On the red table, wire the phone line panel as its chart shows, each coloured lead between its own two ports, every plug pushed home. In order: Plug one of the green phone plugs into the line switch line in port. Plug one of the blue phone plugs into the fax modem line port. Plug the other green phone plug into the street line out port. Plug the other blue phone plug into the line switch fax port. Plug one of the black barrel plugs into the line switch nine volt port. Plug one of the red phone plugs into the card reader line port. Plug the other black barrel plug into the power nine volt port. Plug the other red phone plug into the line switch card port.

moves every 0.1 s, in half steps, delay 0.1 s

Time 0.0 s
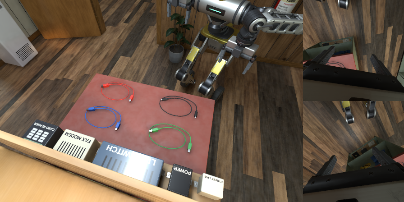C556 R528622471500600500575500434110e491579532 L586636390500600500575500434110e656593400

hold
B503500503
B512500510
B525500521
B537501531
L500502498 B547502539
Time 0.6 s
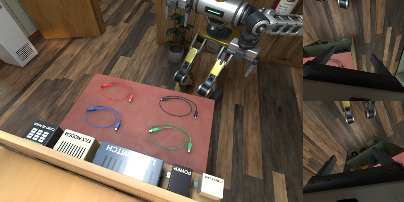C556 R524622460500600500579500439110e484579518 L587636382500600500579500438110e656593396

B554502545
B559503550
R500500498 L502500500 B562503552
R502500498 B563503553
B561503551
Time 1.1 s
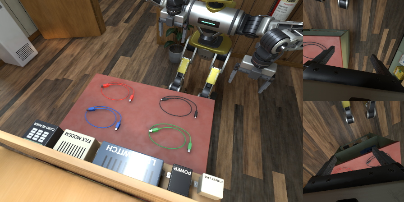C556 R516622419500600500589500455110e466579469 L593636355500600500589500455110e659593382

L500500500 B556503548
B549502542
B541501535
B531501526
L498500500 B519501517
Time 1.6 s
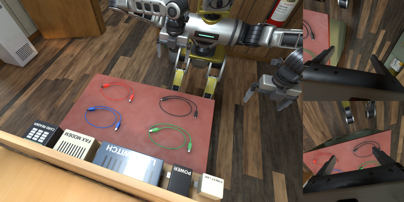C556 R516622386500600500595500469110e458579428 L601636334500600500595500468110e662593372

hold
R499498504
hold
hold
hold
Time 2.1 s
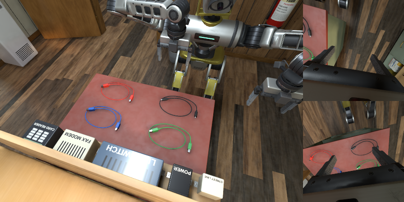C556 R516622385500600500595500470110e458579426 L602636333500600500595500469110e662593371

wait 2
L500500498
L497502490496502503500
L491504481493502505500
L488504473489504508500
L485504464485506510500
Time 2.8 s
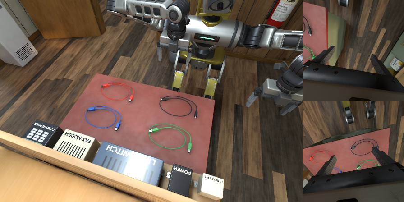C556 R516622384500600500595500470110e458579426 L601637330497600496595501468110e662594370

L483504454481508511500e500500500
L480502444475510512500
L477498437472512514500
L478496428468514515500e502506498
L477492420461516513500e502504500
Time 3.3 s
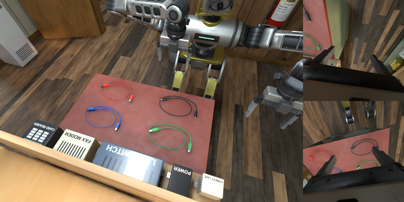C556 R516622384500600500595500470110e458579426 L595637315484596476591504459110e662595370

L476484417457520512500e500506498
L478478412453522511500e501512496
L477470410449524507500e501510496
L480462412444526504500e502508498
L480456418439530500500e502510498
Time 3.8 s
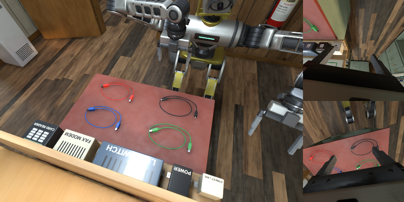C556 R516622384500600500595500470110e458579426 L589632294469579446582493443110e662597369

L479448424437532499500e504514497
L481442434435532495500e501512496
L478440446432534489500e501512496
L476440459429536486500e501514496
L472438474425536480500e499512496
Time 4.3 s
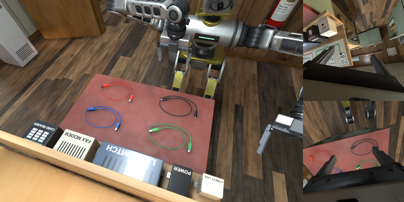C556 R516622384500600500595500470110e458579426 L583618275451540423561452437110e662599368

L468438490421538473500e497510494
L463442507419540467500
L459448522412540464500
L455458539410542460500
L455472553409542458500e489500491
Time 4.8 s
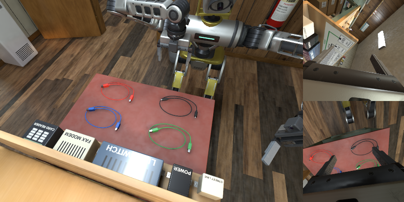C556 R516622384500600500595500470110e458579426 L572601275424496435517403486110e660603365

L458488562412540460500e489500491
L465504568414540464500e491506491
L472520573417542467500e491508491
L478532576421544469500e489504491
L488542574427544472500e489502491
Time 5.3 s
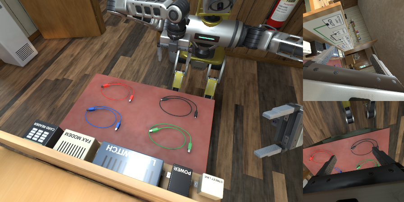C556 R516622384500600500595500470110e458579426 L563601293403490479494423564110e658603363

L498550571434544475500e489502491
L507554568440544478500e489502491
L515554563447544481500
L522554555453542484500
L527552551460540485500
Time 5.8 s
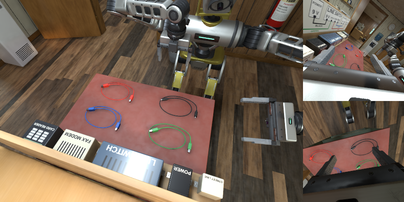C556 R516622384500600500595500470110e458579426 L564616312403511521517471594110e655605361

L528546544466538489500
L529540536472534490500
L528536530477530491500
L526530525483526494500
L521522519487520496500
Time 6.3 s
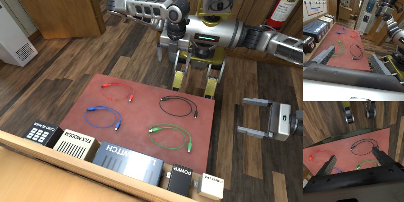C556 R516622384500600500595500470110e458579426 L572627321414528543543494590110e654605360

L516516514492514497500
L512510510494510497500
hold
hold
L500500500500502500500
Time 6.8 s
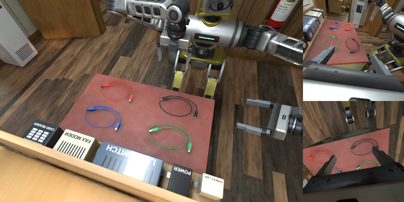C556 R516622384500600500595500470110e458579426 L576631325421534551554500584110e654606360

hold
hold
R499502496500510502492
R497506490499522504484
R493510481495536507500
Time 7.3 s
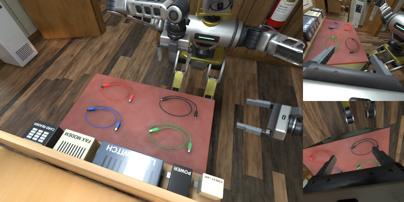C556 R516622384500600500594500467103e458579425 L576631325422534552555500583110e653606360

R490512475493550509492
R490514469491562511500e522478495
R487518465490570512492e525476494
R487518465488572512500e527478492
R487518465486572512492
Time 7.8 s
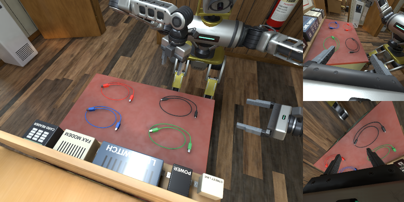C556 R513627376488599496560504420078e464574423 L576631325422534552555500584110e653606360

R487516465483570510500
R487518465479570509492
R487518465477570509500e531482490
R489518467477568509492e535480489
R489518465475568508500e535484487
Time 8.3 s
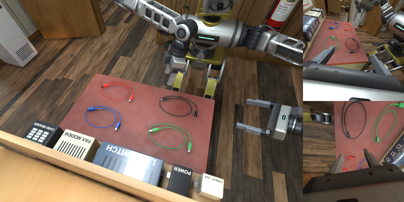C556 R510631367475597492504493400062e471570421 L576631325422534552555500584110e653606360

R487518465473568508492e534488485
R487518465471568506500e534490483 Le500492502
R487518465469566506492e536490483
R487518465466566505500e536492483 L500500500
R489518465466566505492e538496483
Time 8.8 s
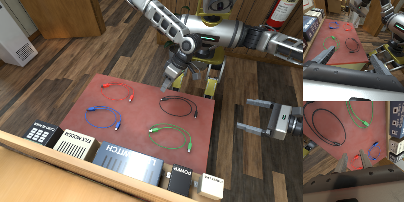C556 R506637357460591487440464428038e482566415 L576631325422534552555500584110e653605360

R487520467464564505500
R487520465462562503500e521512475
R487518465460562502500e514518472
R489520467458560502500e510524468
R489520467456558504500e507528467
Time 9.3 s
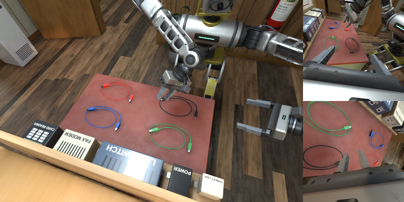C556 R502642347449584484416447491030e489570408 L576631325422534552555500584110e653605360

R489522465454558502500e507532467
R489522465454558500500e510532468
R489522465451556499500e508534469
R487524465450554501500e514532472
R487526465447554499500e510540470
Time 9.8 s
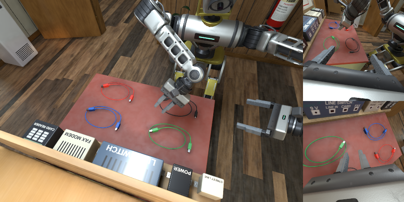C556 R499648338437575480430457557030e492579399 L576631325422534552555500584110e653605360

R489530465447552499500e510542470
R489534467447548497500e510544470
R490536473453540498500e504548473
R493538481465530499500
R496534488480516499500
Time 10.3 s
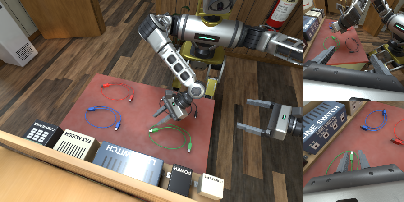C556 R496656330429566477462491592030e493589392 L576631325422534552555500584110e653605360

R499524494492506499500
R500514500
hold
hold
hold
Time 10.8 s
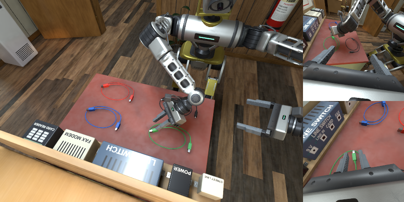C556 R496662328427565477470500595030e494593390 L576631325422534552555500584110e653605360

R500504498502500498500
R497508496503500494500
R495516495504502485500
R493524495505504481500
R493530495506502483500
R495528497504500487500
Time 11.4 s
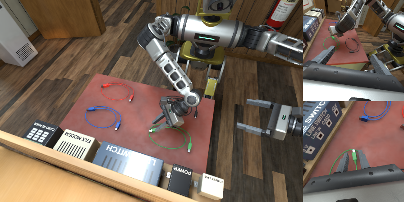C556 R495666327435573481471500596030e490597390 L576631325422534552555500584110e653605360

R498524498
R500518500500500498500
R502512500500500498500
R500508500
hold
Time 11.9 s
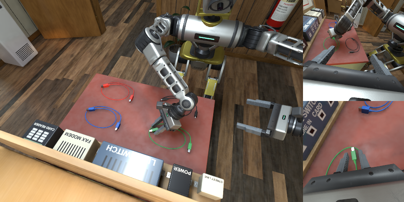C556 R494672327438577482471500596030e489599389 L576631325422534552555500584110e653605360

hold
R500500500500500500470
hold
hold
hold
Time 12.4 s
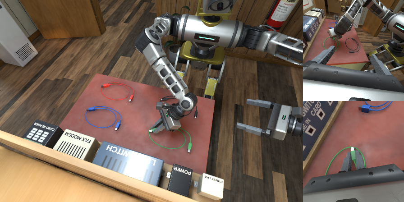C556 R494672327439577482471500596013e489599389 L576631325422534552555500584110e653605360

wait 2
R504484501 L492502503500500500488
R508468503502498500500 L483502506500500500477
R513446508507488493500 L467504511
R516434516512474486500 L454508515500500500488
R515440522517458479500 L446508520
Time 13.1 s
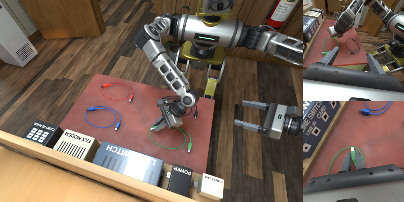C556 R496665327441578481467498594014e488595391 L572631326421534552555500584087e652605359

R514458526521444475500 L442508520500500500488
R510472527516438473500 L438510519e477492491
R508480525513436474500 L438510519500498500489
R507484523507434477500 L438510521
R508486525503434479500 L440510520500500500488
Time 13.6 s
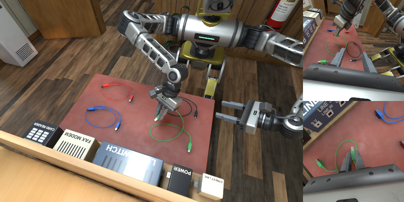C556 R500653335477593470420500560013e465590408 L554634332421534551554500584052e645605356

R506488525497434480500 L438510521
R506490525491432479500e438530559 L438510521500500500489e466496489
R506492525485432482500 L440510520e464496489
R506490525481434482500 L440510520500500500497e464498491
R505490523475436483500 L440510520
